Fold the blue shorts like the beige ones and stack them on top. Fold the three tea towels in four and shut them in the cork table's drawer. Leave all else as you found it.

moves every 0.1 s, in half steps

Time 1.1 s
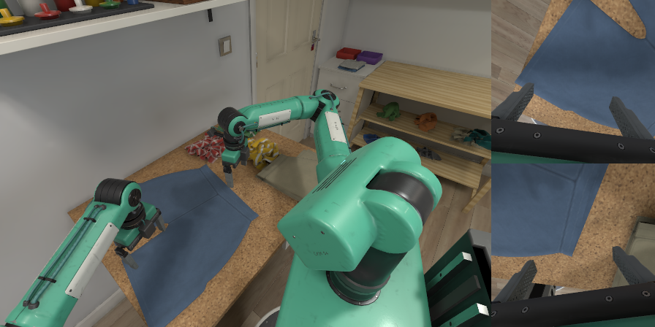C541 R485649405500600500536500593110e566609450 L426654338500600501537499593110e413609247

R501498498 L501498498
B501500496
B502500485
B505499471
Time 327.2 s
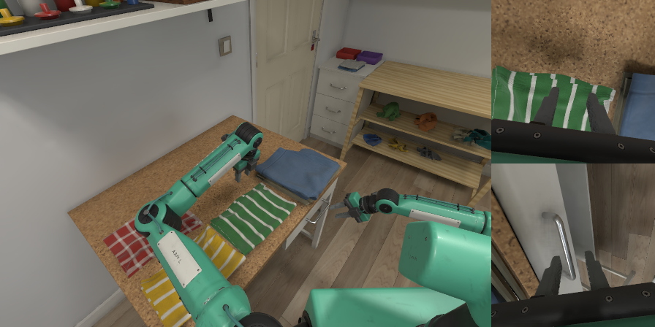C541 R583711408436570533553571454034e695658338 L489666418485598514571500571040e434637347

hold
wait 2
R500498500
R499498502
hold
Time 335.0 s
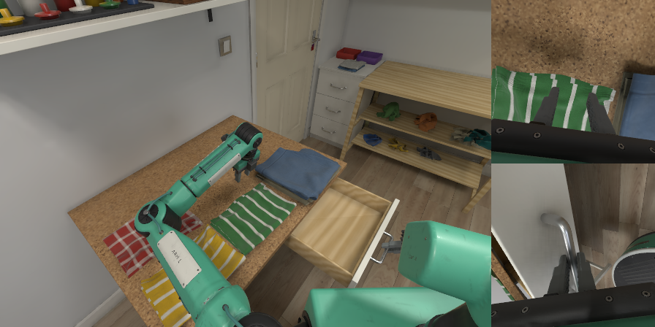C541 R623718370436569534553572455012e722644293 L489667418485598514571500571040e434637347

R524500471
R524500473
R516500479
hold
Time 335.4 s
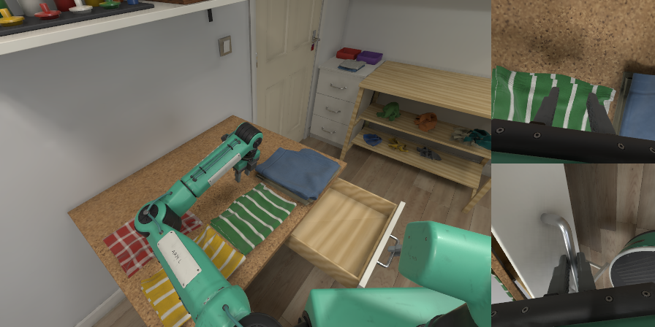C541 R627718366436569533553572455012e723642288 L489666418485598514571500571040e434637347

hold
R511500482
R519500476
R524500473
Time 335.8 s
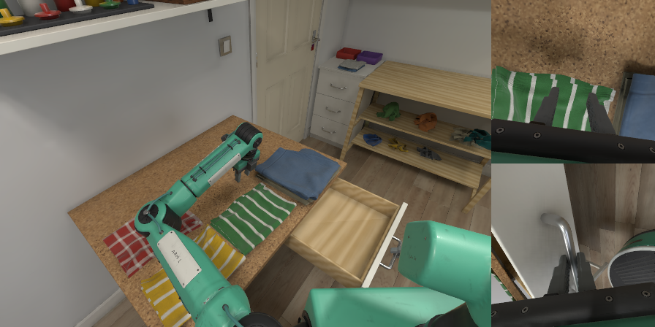C541 R629718365436569534553572455012e724641286 L489667418485598514571500571040e434637347

R522500473
R516500479
hold
hold
R508500486
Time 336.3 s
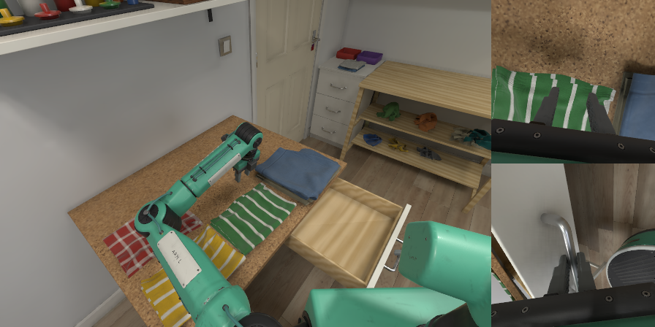C541 R631718363436569534553571455012e724639283 L489666418485598514570500571040e434637347

R513500483
R513500481
R513500483
R508500484
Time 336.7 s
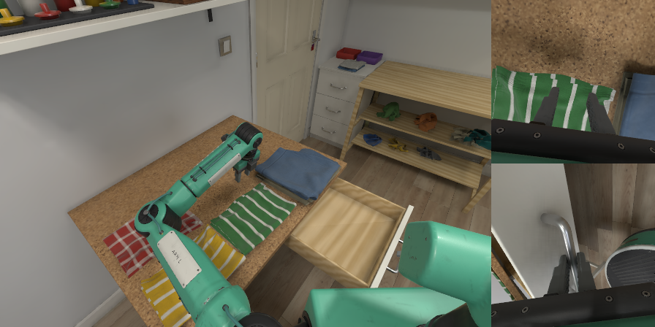C541 R633718361436569534553572455012e724638281 L489666418485598514571500571040e434637347

R506500487
hold
hold
R508500486
R511500482
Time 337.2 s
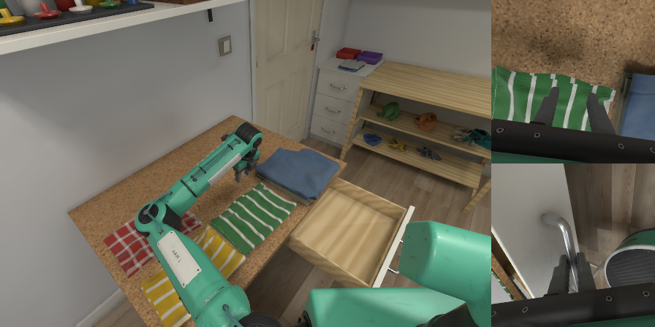C541 R634718360436569534553572455012e724637280 L489667418485598514571500571040e434637347

R513500481
R513500483
R508500484
hold
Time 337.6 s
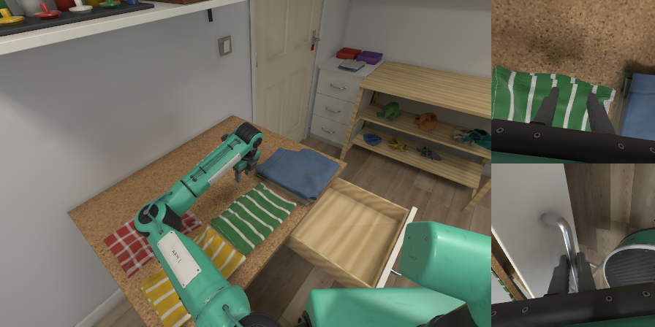C541 R635718359436569534553571455012e725636278 L489666418485598514571500571040e434637347

hold
R502500492498500499510
R500500492498500499522
hold
R498498499
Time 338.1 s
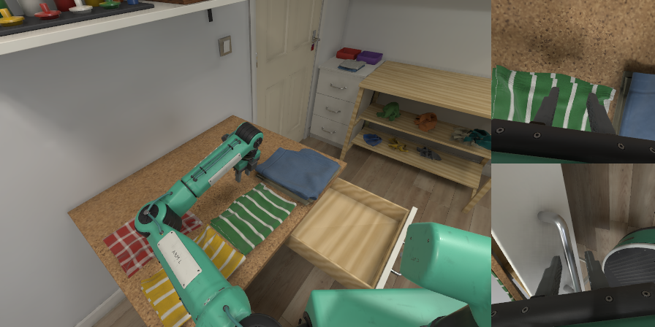C541 R635719358436569533553571454034e725636278 L489666418485598514571500571040e434637347

hold
R500496500
R507488496
R517478490500500500503
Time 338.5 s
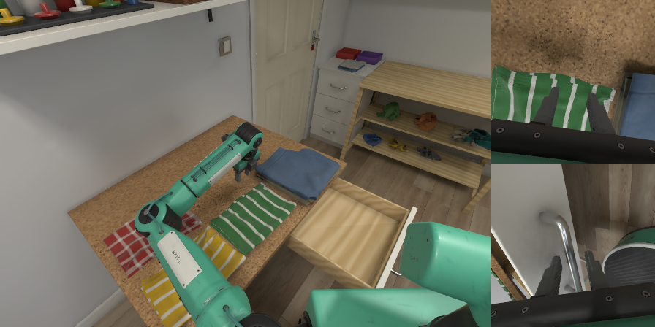C541 R636718358436569533553571454034e725635277 L489666418485598514571500571040e434637347

R529464483
R535458478
R525470484
hold
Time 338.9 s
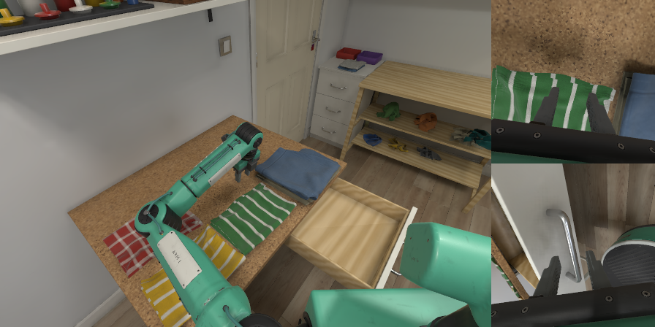C541 R642711355436570533553571454037e725629269 L489666418485598514571500571040e434637347

hold
hold
hold
hold
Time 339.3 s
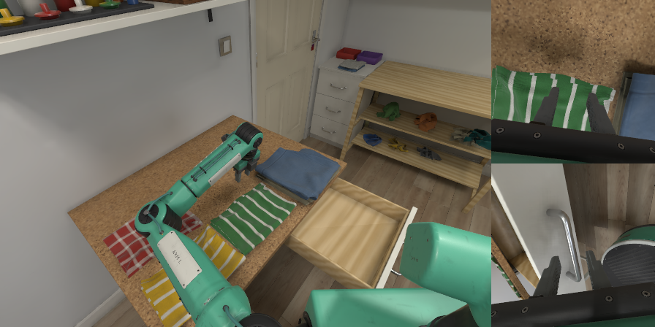C541 R642711355436569533553571454037e725629269 L489666418485598514571500571040e434637347

R492462500496492491500
R485428502491484479500 L499498498500500500497
R479416503491480473500
R474420504491480473500
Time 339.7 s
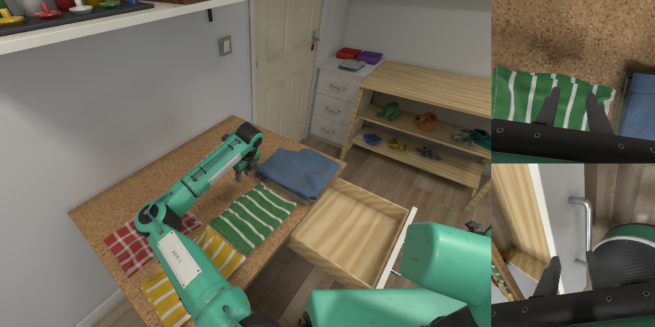C541 R639699355442578523566561456037e725629271 L489666418485598514570500571037e434637347

R472428505490480475500
R470436504490480475500
R467448506490480475500e491524597
R463456507492480475500
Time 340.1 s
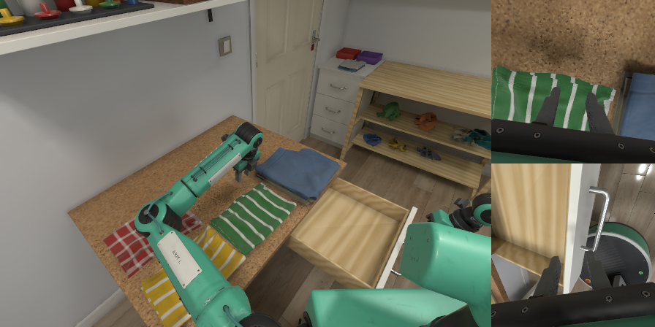C541 R632684357458590508584542465037e724635286 L489666418485598514571500571037e434637347

R456466511498478477500 L499500498497500495500
R449474511505474483500 L499500496492500492500e497492497
R441478513508472486500 L498502493490500491500
R434478514510472486500 L496500491492502492500e495486497
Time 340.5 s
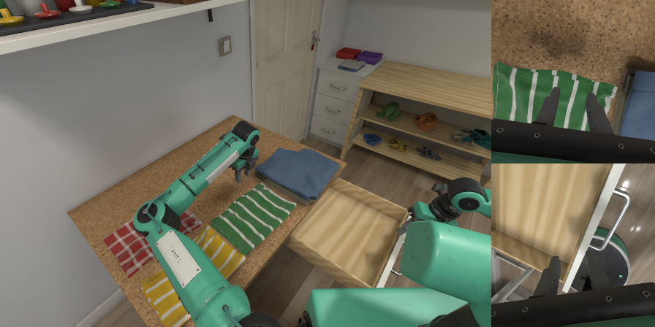C541 R621679360469595505594531483037e718637307 L489667417490599509571501571037e434636347

R428480516510472486500 L494504490490502489500e491488494
R421480518510472486500 L492502490490500489500e493494494
R416482519510472486500 L492504490490500489500e493494494
R412484520510472486500 L492506490492500492500e493494494
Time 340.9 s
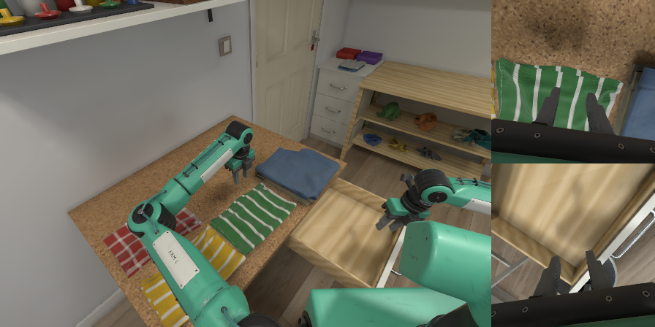C541 R606675364477597506597523502037e705637331 L488668416497600503571500570037e432633345

R411486518508474486500 L490508489492500492500e493500494
R410486520510474484500 L492506490490500489500
R408488519510472484500 L492504490490500489500
R410492520510472486500 L492506490492500492500
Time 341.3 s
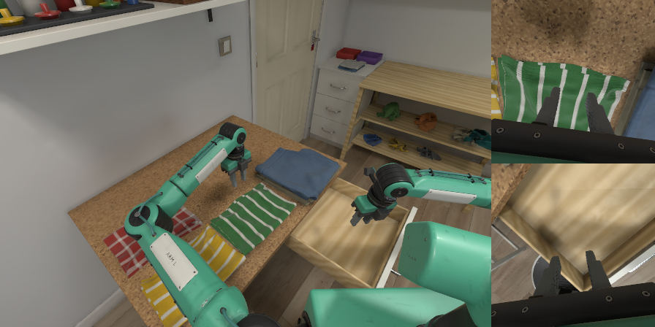C541 R583672369489599509596509526037e684634353 L486670414505600495571500570037e430634343

R412494518510472486500e400476565 L494508492492500492500
R417496517509474488500 L498508493490500491500
R417498515506476493500 L498508493489500489500
R417500515502480499500 L500508494489500489500
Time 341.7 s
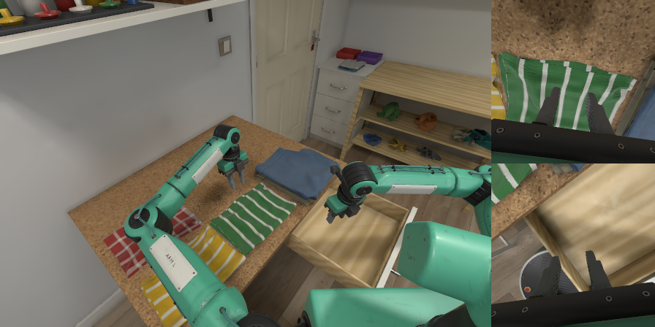C541 R565672373494599513590500544037e663630365 L485672413512598487571500571037e429636343

R417502515500482500500 L500510494489500489500
R418506513500484500500 L500512494489500489500
R418510513502484501500 L499514496489500489500
R418512513501484502500 L499514496489500489500
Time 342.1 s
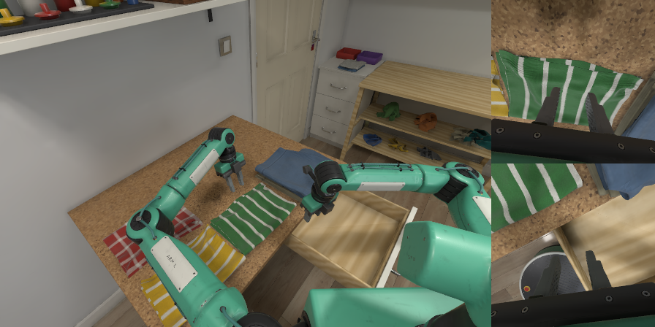C541 R546674376493599512584499555037e645631370 L484675412521596479571500571037e430639343

R418512513499482502500e424504513 L499516496489502487500
R418514513500482500500e423502509 L499516496489500487500
R418516513502484501500e420504506 L499518496487500488500
R418520512501484502500 L499518496487500488500
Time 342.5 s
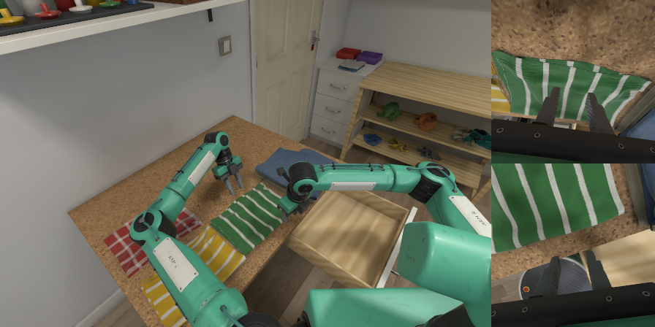C541 R530677379492599510577500564037e628632372 L483679411529591471571500570037e431642343

R418522513501482502500 L501520498489500489500
R423522511502484501500 L501518498490500489500
R451514506502490501500 L501510498493500494500
hold
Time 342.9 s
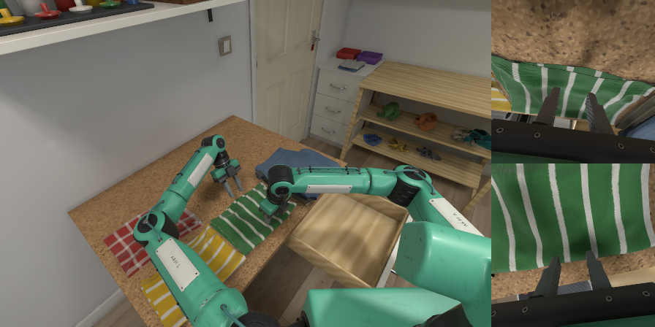C541 R514682381491599510570499572037e613634371 L483683411535587464571500570037e432645344

R504498499499500502500 L505496497500500500500
hold
R501502498 L501502498
R499520496 L499514498500498500500
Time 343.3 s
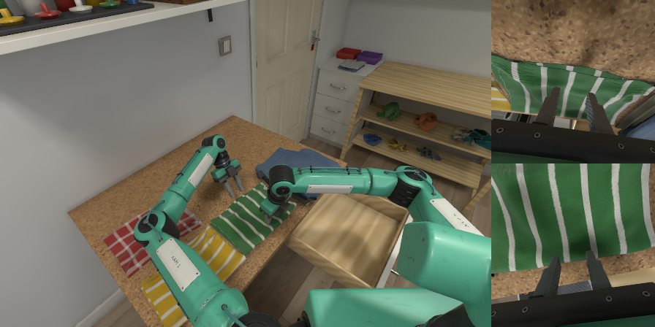C541 R515683381490599510570500572037e614634371 L483684411535587465571500570037e432645344

R500538494 L501526496500496500500
R501542496 L503530497500494500500
R501534496 L502528499499494502500
R501526496 L501522498
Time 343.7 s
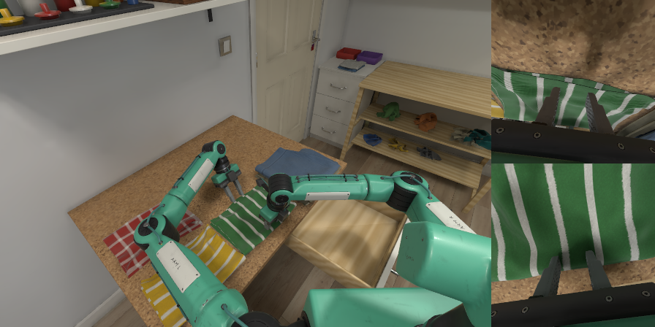C541 R514691381490599510570500572037e614639371 L483690411536587465568501573037e431648343

R501520498e498506499 L501518498e502504499
R501516498500500500497 L502514499e502504499
R502514499500500500496 L502512499e502504499
R503512497 L502510499
